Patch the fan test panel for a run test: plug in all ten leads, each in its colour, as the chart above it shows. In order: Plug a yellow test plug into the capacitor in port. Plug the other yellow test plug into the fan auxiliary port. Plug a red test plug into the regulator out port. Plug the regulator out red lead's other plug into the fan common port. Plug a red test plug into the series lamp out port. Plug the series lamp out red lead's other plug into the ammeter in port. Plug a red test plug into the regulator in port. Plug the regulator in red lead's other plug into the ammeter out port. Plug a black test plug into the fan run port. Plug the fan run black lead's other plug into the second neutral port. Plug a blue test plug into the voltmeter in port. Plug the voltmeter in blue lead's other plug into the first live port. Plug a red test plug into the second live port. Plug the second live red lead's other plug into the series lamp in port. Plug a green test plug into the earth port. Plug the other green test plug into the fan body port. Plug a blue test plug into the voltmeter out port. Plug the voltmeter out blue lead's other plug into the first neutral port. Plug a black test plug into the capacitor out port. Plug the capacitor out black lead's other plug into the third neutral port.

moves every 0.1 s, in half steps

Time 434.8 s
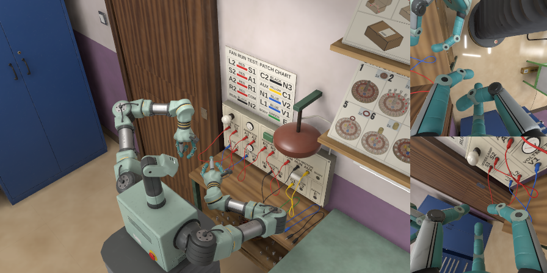C539 R484833605495500600501600500039t500472646i524514646m476514646e547827509 L453818603492596475468474409028t500472602i517491647m483490647e388765621

hold
hold
hold
hold
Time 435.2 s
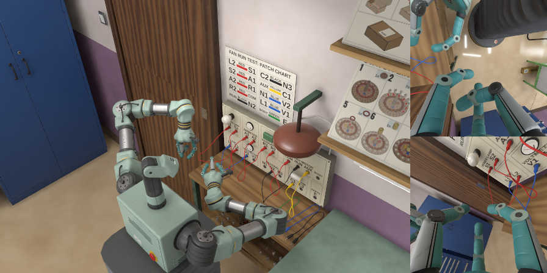C539 R485833604495500600501600500039t500472646i524514646m476514646e547827509 L453818602492597475468474409028t500472602i517491647m483490647e388764621

hold
hold
hold
hold
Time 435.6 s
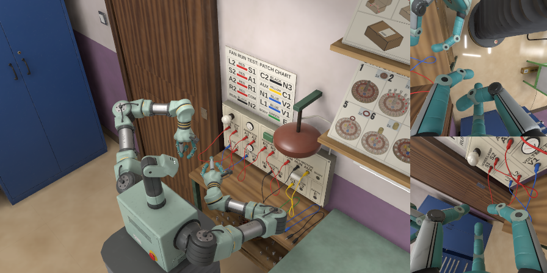C539 R485833605495500600501600500039t500472646i524514646m476514646e547827509 L453818602492597475468474409028t500472602i517491647m483490647e388765621

R513498481503500500500
R529498466508500501500
R557500434513500500500 L503500495
R584500407517498502500 L512504490502502499500
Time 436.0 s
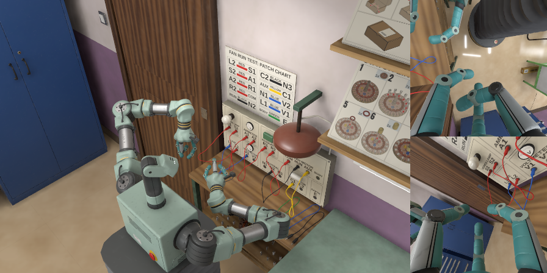C539 R489833600495496600500600504039t500472646i524514646m476514646e550828505 L453818602492597475468474409028t500472602i517491647m483490647e388765621

R606500383520498502500e571506345 L538516477503504497500
R621502371521498501500e569500320 L567528462506508498500
R628502366521498501500e561492307 L600546445507512496500
R632504365520498502500e546486298 L626560432509516495500
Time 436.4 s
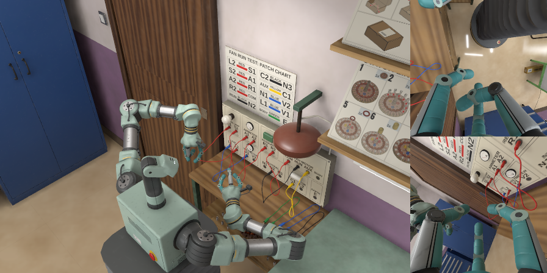C539 R507833582494486599500599514039t500472646i524514646m476514646e560829480 L463823597492597478464477410028t500472602i517491647m483490647e396764622

R632506365517496502500e530478295 L642568424511518494500
R633506366514496501500e516468300 L648572419511518491500
R633506366e502458308 L651572416512518490500
R633506366e491448320 L651574416512518490500
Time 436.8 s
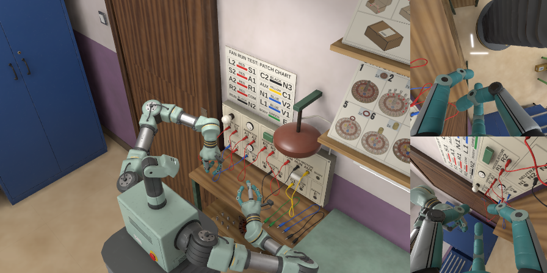C539 R528834562493479597498598521039t500472646i524514646m476514646e564825450 L485834587493599485455483412028t500472602i517491647m483490647e421766621

R632506367e484436334 L653574418512518490500
R632506367499498498500 L653574418511518491500
R633504369494498499500 L654574419511518491500
R631504370492496499500 L652574420511518491500
